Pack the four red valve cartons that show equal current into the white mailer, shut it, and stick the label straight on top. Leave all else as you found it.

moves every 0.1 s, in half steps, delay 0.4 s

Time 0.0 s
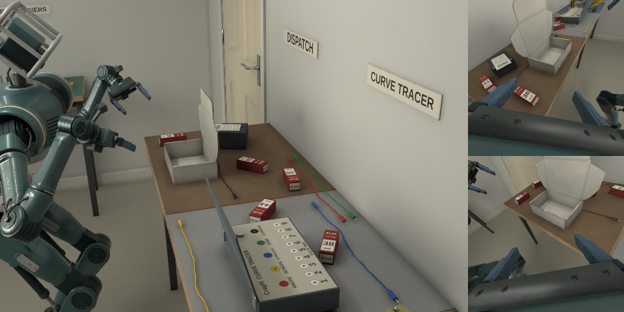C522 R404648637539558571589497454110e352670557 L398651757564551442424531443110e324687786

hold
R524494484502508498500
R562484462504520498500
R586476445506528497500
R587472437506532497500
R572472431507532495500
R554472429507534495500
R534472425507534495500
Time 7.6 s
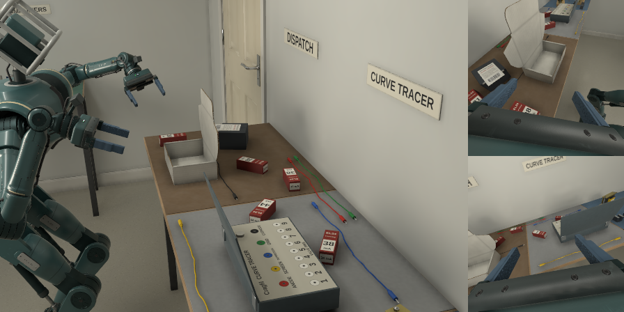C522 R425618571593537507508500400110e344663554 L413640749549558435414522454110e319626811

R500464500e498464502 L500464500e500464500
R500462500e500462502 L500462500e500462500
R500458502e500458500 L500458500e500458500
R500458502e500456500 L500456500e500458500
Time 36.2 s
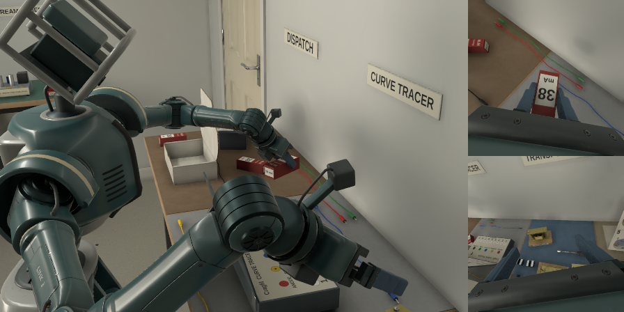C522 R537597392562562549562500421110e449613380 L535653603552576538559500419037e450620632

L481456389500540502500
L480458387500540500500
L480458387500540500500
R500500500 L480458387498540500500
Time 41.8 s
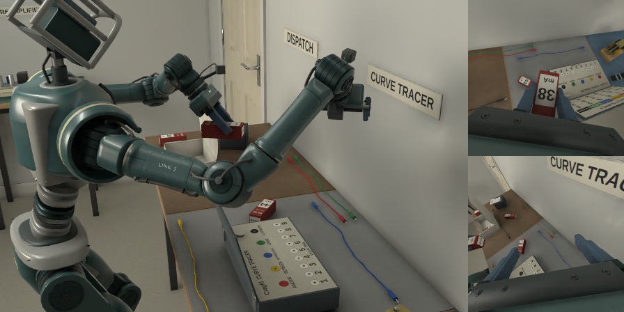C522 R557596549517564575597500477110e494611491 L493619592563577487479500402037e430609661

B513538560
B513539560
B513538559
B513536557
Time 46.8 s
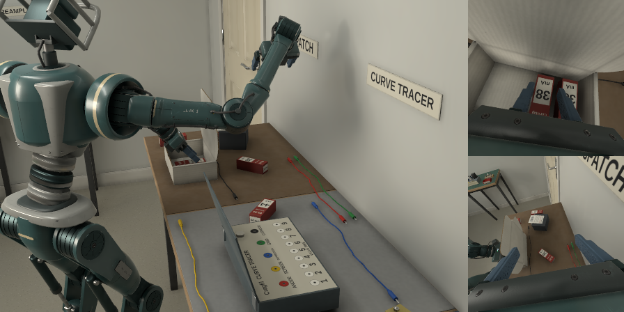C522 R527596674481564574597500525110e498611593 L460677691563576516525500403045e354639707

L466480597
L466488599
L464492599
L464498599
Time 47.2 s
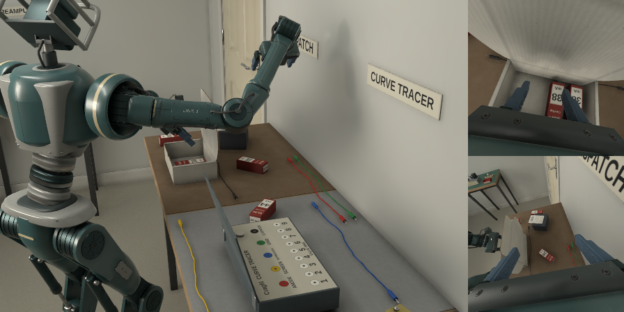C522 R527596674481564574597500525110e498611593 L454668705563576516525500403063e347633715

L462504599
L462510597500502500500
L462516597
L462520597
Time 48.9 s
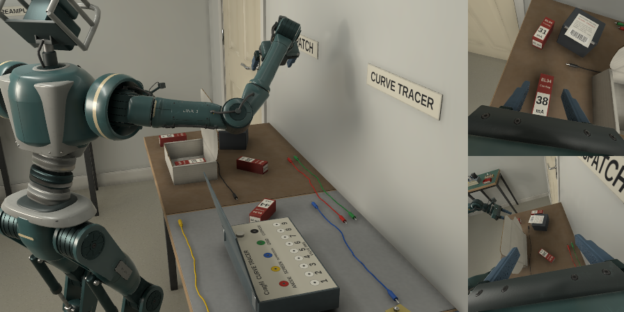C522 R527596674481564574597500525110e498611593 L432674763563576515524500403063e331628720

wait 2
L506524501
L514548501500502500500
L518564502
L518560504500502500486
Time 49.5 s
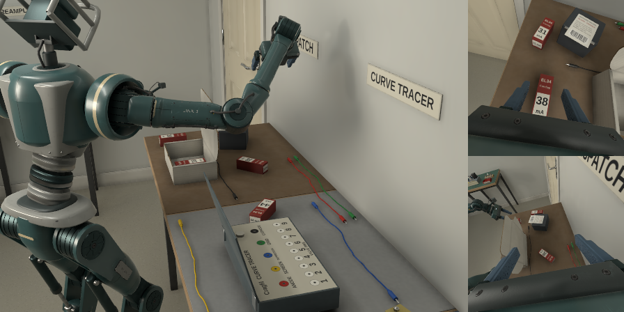C522 R527596674481564574597500525110e498611593 L432674764563576515524500403063e331628720

L514554503
L510542503
L504524502
L502508500
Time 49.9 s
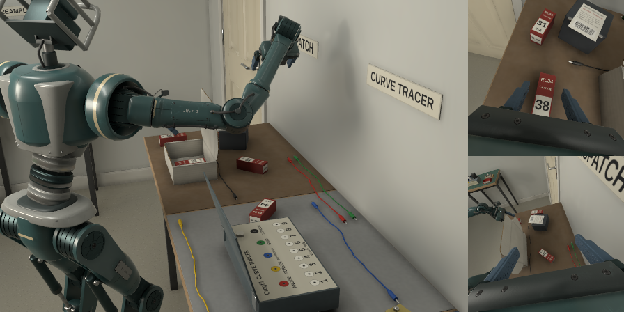C522 R527596674481564574597500525110e498611593 L435685764563577514522499403058e337632718

hold
L500500500500500500486
hold
hold
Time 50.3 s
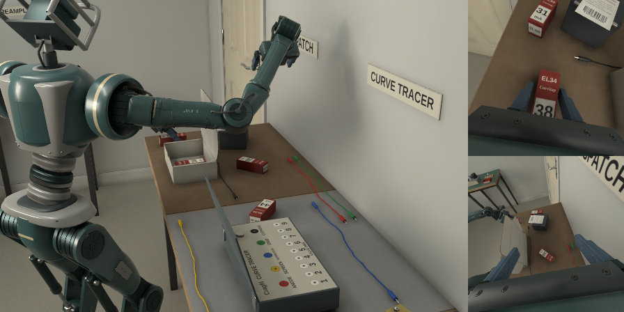C522 R527596674481564574597500525110e498611593 L437690764563577514522499402049e341634716

hold
L500492500
L500458502
L500426502
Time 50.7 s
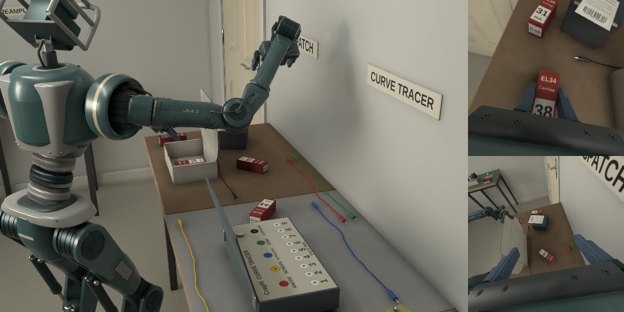C522 R527596674481564574597500525110e498611593 L437690764563577514522499402037e341634716

L500440500
L500476498
hold
hold
L509476471
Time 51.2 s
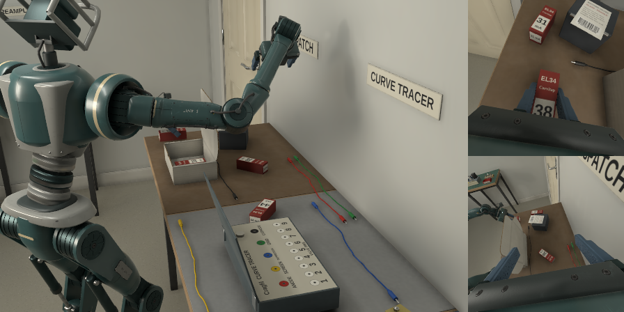C522 R527596674481564574597500525110e498611593 L437681765563576514522500402037e338630718

L520454440
L527446416502498500500
L527454410
L530462405
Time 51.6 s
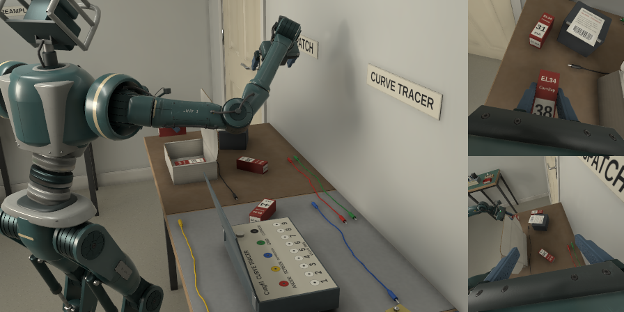C522 R527596674481564574597500525110e498611593 L437680764563577514522499403037e337630719

L530466405
L530476403
L530486403500498500500
L533498399
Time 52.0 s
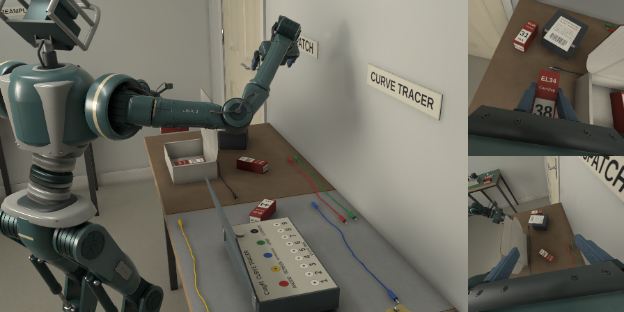C522 R527596674481564574597500525110e498611593 L443668744563576515523500403037e335627720

L533506397498498500500
L533510397498498500500
L532510405500498500500
L521508438
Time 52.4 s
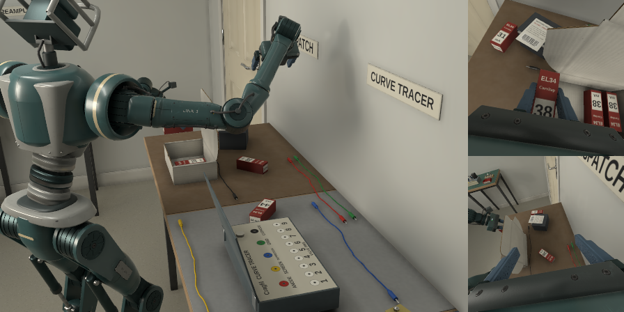C522 R527596674481564574597500525110e498611593 L448665726563576516524500403037e340628719

hold
hold
hold
hold
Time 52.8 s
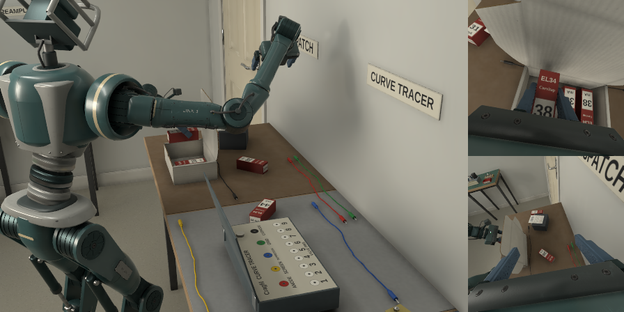C522 R527596674481564574597500525110e498611593 L455667706563576516525500403037e348631715

hold
L504530500
L508560501500502500500
L508578501
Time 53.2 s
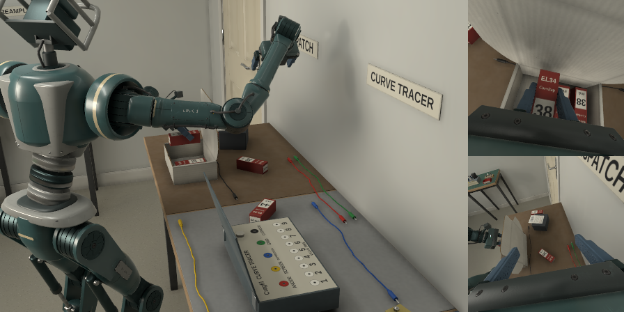C522 R527596674481564574597500525110e498611593 L455667705562576516525500403037e348631715

L506574501
L507562493
L508546483
L508532477
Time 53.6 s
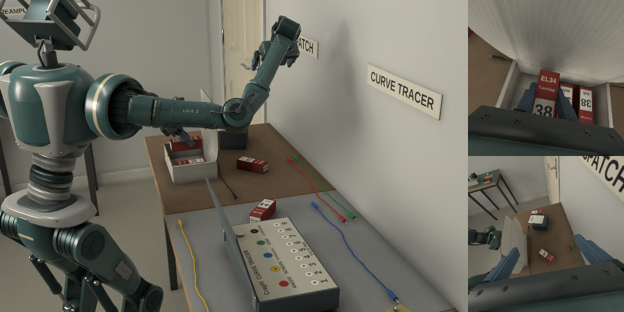C522 R527597674481564574597500525110e498611593 L456679705563577515524500403037e348636713

L509524473500500500509
L506512483
L501506492
hold
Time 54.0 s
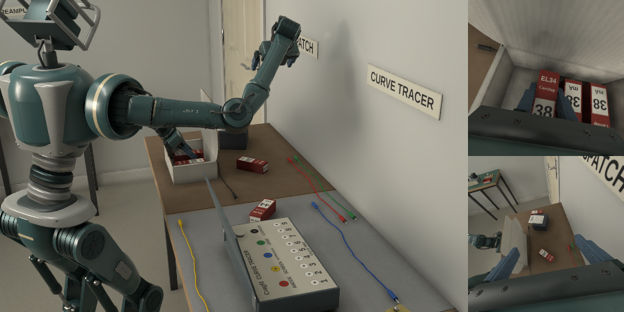C522 R527596674481564574597500525110e498611593 L458687702563576515524500403037e350641709

hold
hold
hold
hold
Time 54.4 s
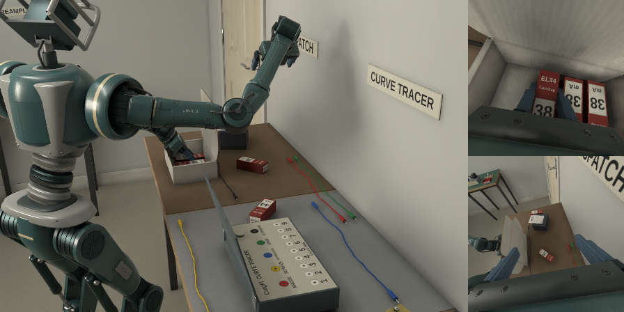C522 R527596674481564574597500525110e498611593 L459689700563576515524500403037e351642708

R491542511498492500460 L496458500e501476514
R482586520494484497460 L490416501e497458528
R477610526492480497460 L481396510500502498500
R477606526492480497465 L466410521500506498500
R477604526494482497500 L448422539500510496500
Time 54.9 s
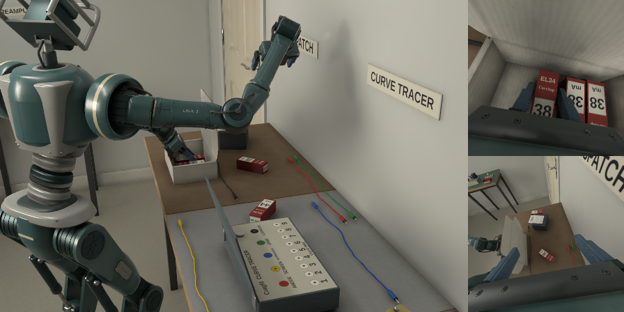C522 R527597674481564574597500525110e498612593 L458689700563577515524499403046e351641709

R479606524494482497500 L434436553500512496500
R479606524492480497500 L425444561501516494500
R479606526492480497500 L423444564501516494500
R479604526494482495500 L421446564501516494500
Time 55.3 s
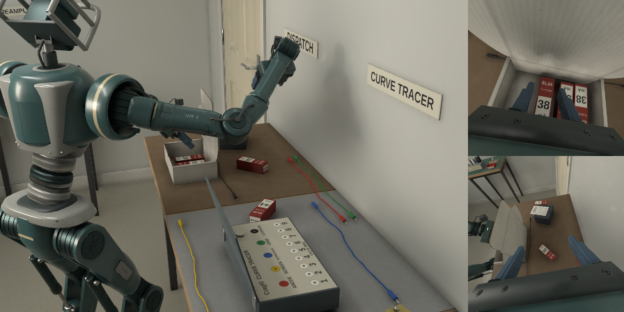C522 R522619680472568568592500538077e496621593 L453669703564576514521500402046e343632716

R479606524494482495500 L421446564501516494500
R481606524494482495500 L419448564501516494500e407462504
R481606524492482495500 L419448562501516494500
R482606522492480495500 L421446562501518494500
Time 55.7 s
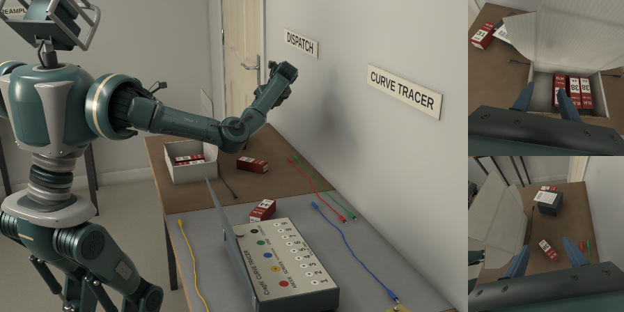C522 R518641685464571560586500551064e494628596 L438657716568573507511500401046e324625722

R482598520494482495500 L421446562499518494500
R488562515 L421446564499516492500
R497522506498496498500 L419448562499516494500
L419448560499518494500
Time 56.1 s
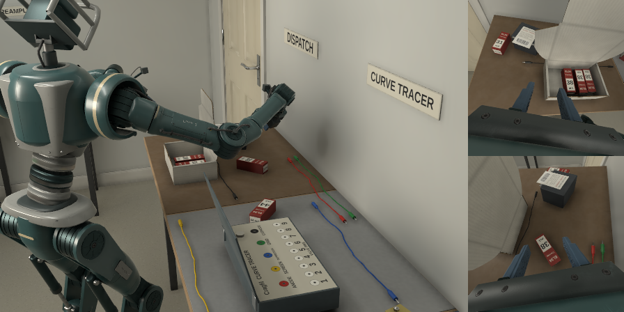C522 R513663690459575552579500562064e490633603 L421646729572570500500500400046e305618722

R500498500500500500500 L426450557499516494500
R500500500 L452468537500510496500
hold
hold
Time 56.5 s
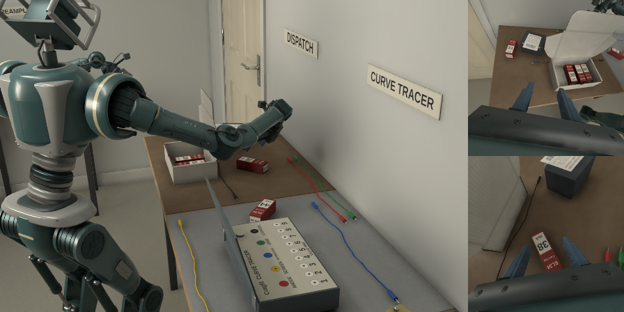C522 R511674692457577547574500567064e489635607 L404634742574566491488500401046e295615719

hold
hold
hold
R486522503
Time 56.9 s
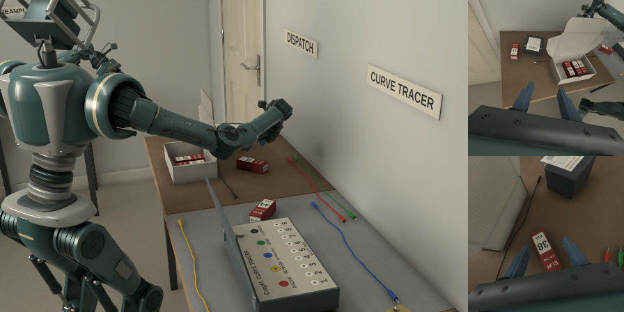C522 R511674692457576548574500567064e489635607 L396629749575564486482500402046e293614719

R473544507500498500500e486528499
R471562509e481534504
R481562510500498500492
R489556509500500500500
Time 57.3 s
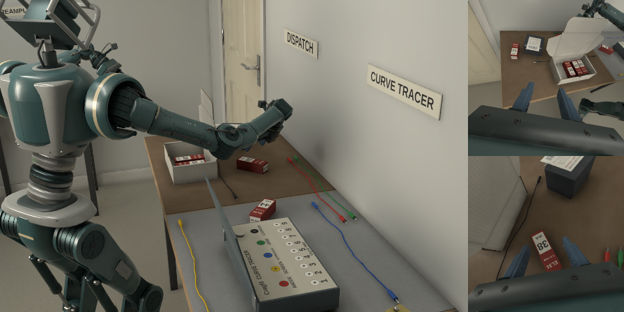C522 R510675692457576548574500567064e488635606 L396629749575564486482500402046e293614719

R491544507
R496524504
R498510502
hold
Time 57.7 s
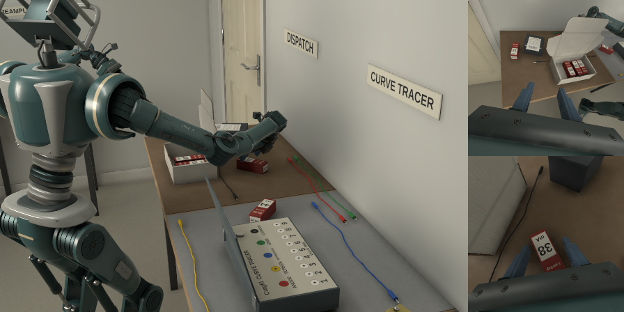C522 R506687694456576547573501568056e485641608 L396629749575564486482500402046e293614719

R502500500500500500479
hold
hold
hold
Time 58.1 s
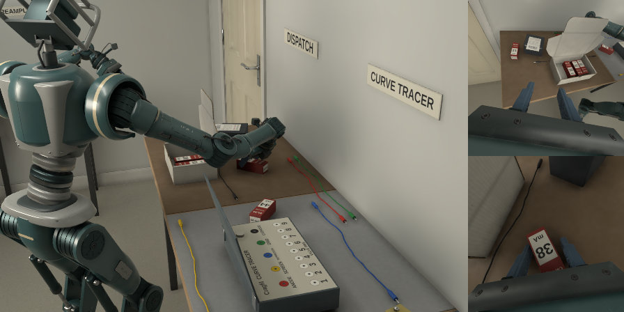C522 R505691695456576547574501568056e484642609 L396629749575564486482500402046e293614719

R498494500
R498460500
R500428500
R500438500
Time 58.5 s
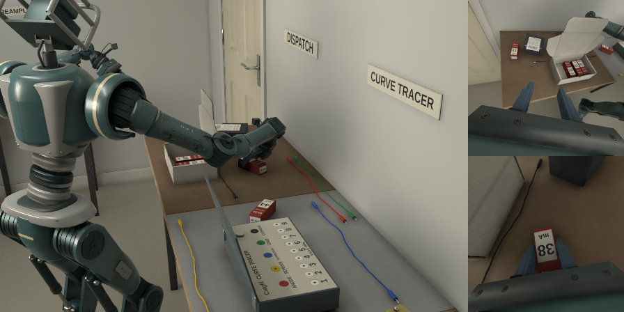C522 R505691695456576547573501568037e484642609 L396629749575564486482500402046e293614719

hold
R500498500
hold
hold
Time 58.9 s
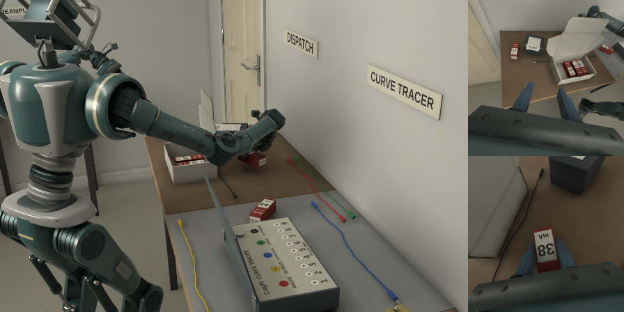C522 R505680695456577547574500568037e486639607 L396629749575564486482500402046e293614719

B500502497
B499506491
B499510484
B499515477
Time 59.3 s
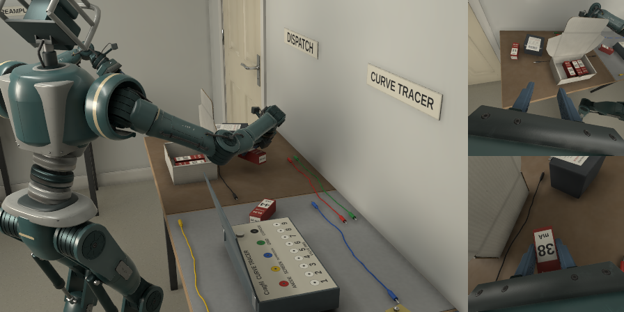C522 R505680695456576547573501568037e487639607 L396629749575564486482500402046e293614719

B499519471
B499523466
B499526461
B499529455
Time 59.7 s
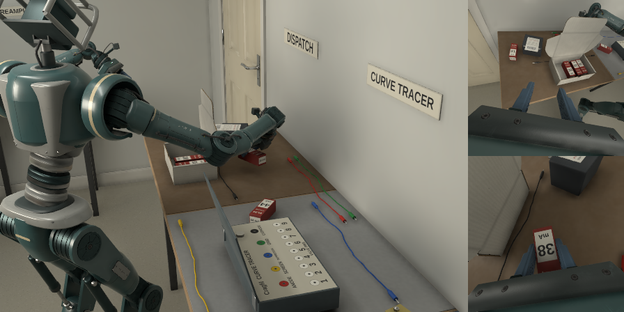C522 R505680690458576549576500565037e483639603 L399629749575564483478500402046e294614723

B499532451
B499535447
B500537444
B500538442
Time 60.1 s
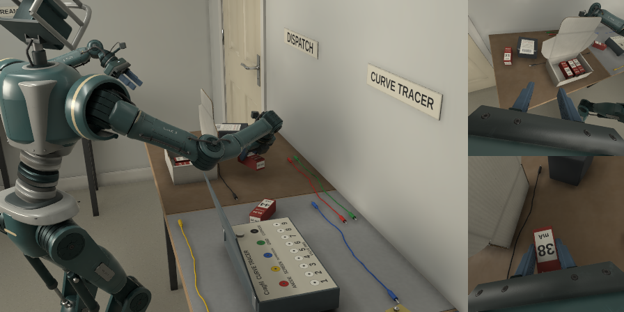C522 R504680678465576554584500554037e473639596 L406629749572564474466500406046e298614736

B499539441
B499540440
B499540439
B500539440
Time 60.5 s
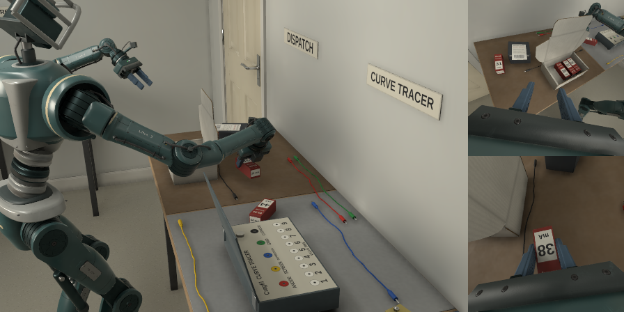C522 R501680664473576558591500542037e456639586 L414629749567564464453500412046e306614753

B499538441
B499537444
B499535447
B499533451
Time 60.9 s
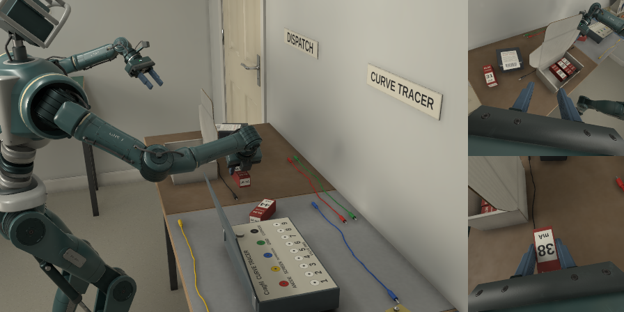C522 R494680648483576562597500525037e437639579 L424629747560564452438500422046e318614769

B499530454
B499527459
B500523464
B499519470
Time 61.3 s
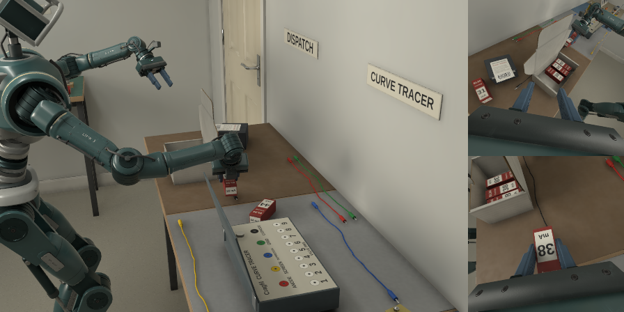C522 R486680635493576564599500510037e419639576 L432629744552564444427500432046e331614782

B499515477
B499511483
B500507490
hold
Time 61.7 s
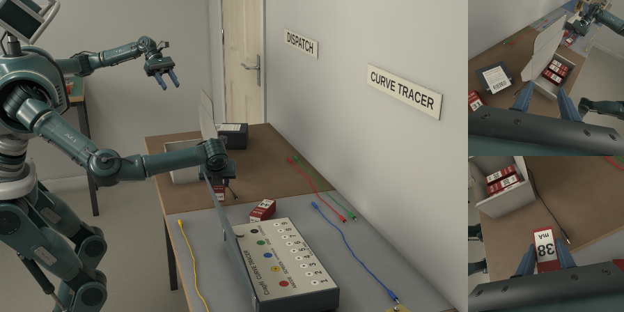C522 R480680627500576564600500499037e406639575 L437629741546564438420500440046e342614790

R500500500
hold
hold
hold
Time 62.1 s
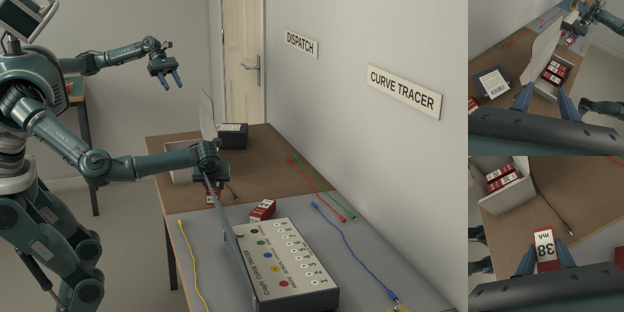C522 R478680624502576564600500496037e402639576 L439629740543564437418500443046e345614792

R484484537500514500500
R466468575500530500500
R454458594502538500500
R454458594502538500500
R456460592502536500500
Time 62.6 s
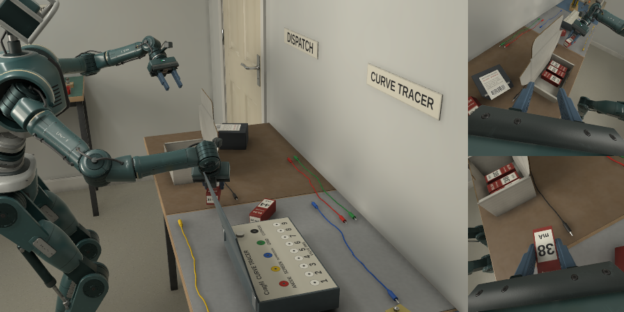C522 R478680625503577564600501495037e401640574 L439629740544564437418500443046e345614792

R456460592504536500500e495520514
R456458590504538500500e503522528
R457458588502538500500e512520541
R457458588502538500500
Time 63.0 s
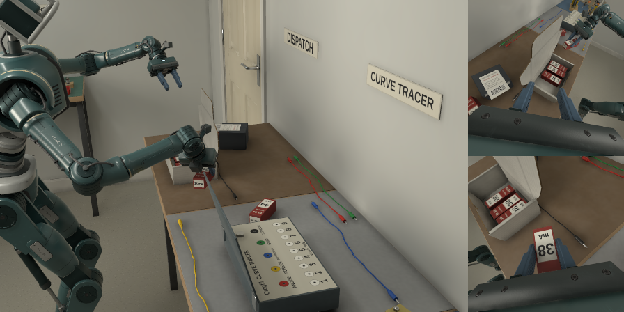C522 R469672643520577561595500469037e396644571 L439629740544564437418500443046e345614792

R459460588502538500500
R459460588502538500500
R461462586502536500500
R467472585502536500500
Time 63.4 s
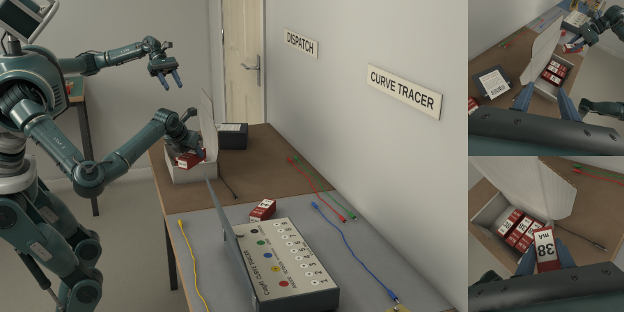C522 R461663662536577554583500445037e398648579 L439629740544564437418500443046e345614792

R477484586502536502500e524492601
R487502585502536502500e531472590
R499516584500534500500e536454578
R511534584500532500500e532448576
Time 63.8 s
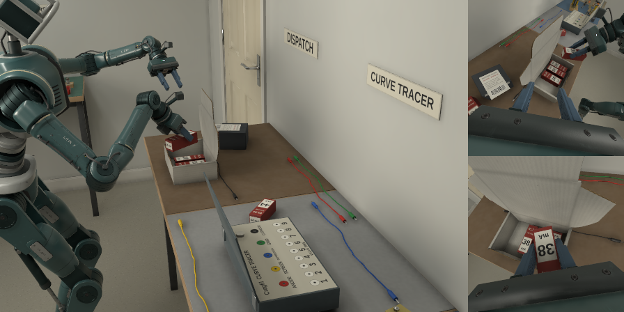C522 R452655682550576541563500422037e403650597 L439629740544564437418500443046e345614792

R521544585502532500500e526446581
R525554585502530502500e517448588
R526552579502528502500e507450591
R517532550502518500500e500466560
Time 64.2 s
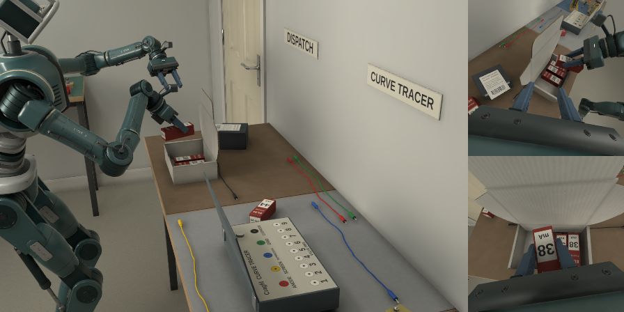C522 R450656698558576529545500410037e410642615 L439629740544564437418500443046e345614792

hold
hold
R500502498
R500508500
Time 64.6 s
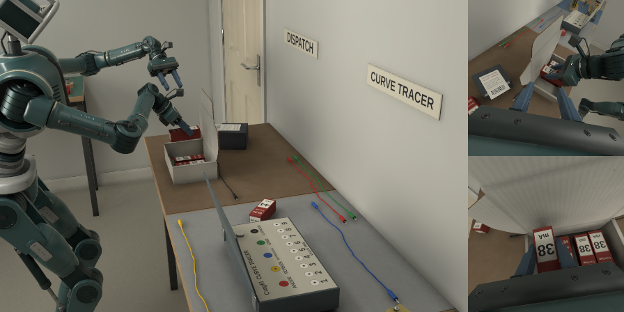C522 R455666715563576516525500403037e412633632 L439629740544564437418500443046e345614792

R494534497e502500496
R488564495500502502500e505498494
R492584495e502498496
R500586496e502496504
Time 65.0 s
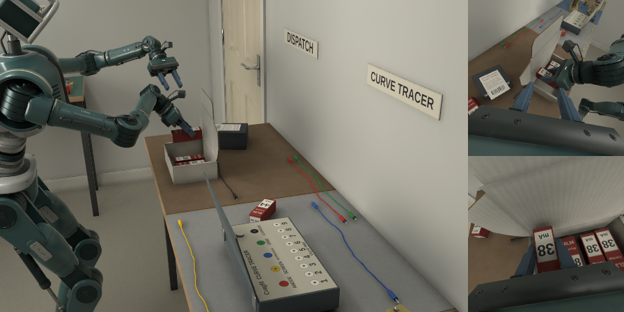C522 R455667715563576516524501403037e411633632 L439629740544564437418500443046e345614792

R505572494e502492504
R507552491500500500509e504492504
R505528492
hold
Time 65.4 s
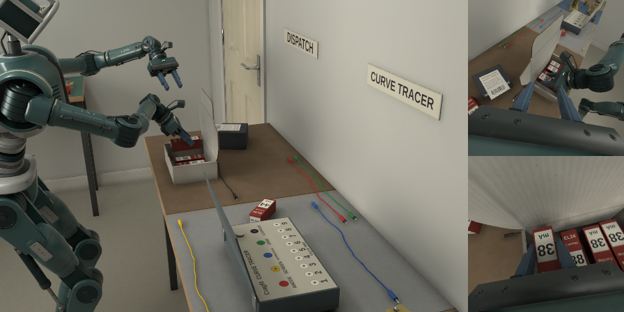C522 R454680715563576515523501403037e412632631 L439629740544564437418500443046e345614792

hold
hold
hold
R496464498e516464498 L522512502508510505490
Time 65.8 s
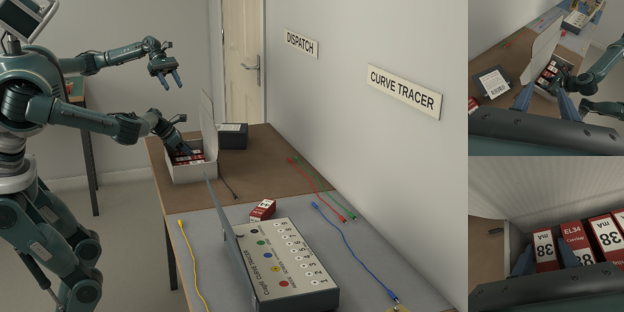C522 R455689714563576515523501403046e412631632 L439629740544564437418500443046e345614792

R495424493e526442487 L542524504515520510500
R499400486500494500500 L554528504519524512500
R501408472500488502490 L554528506521524510500
R511416455500478502500 L552528505521524510500
R519426438500470502500 L552528505521524508500
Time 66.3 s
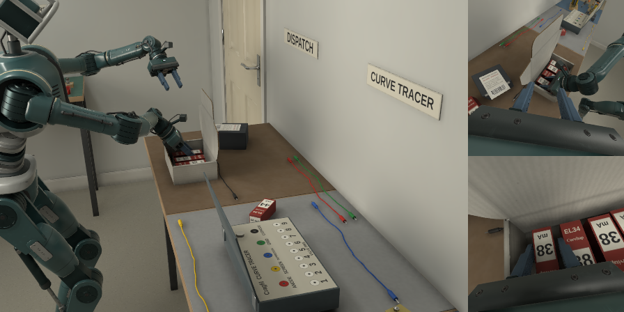C522 R455684714563576515523500403046e415625631 L442630740539567437415500447037e351614789

R524432426500464502500 L554528506523524508500
R524434422500462502500 L550526507521522506500
R524434420498462502500 L532516505514514503500
R524434420498462502500
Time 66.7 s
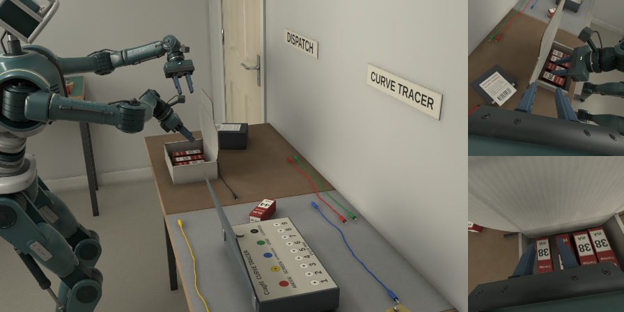C522 R456666706560577522534500406036e420616616 L453636741523578442407500463036e369609777

R522436422498462500500
R524438422498462500500
R526444426498462502500
R525450432498462502500
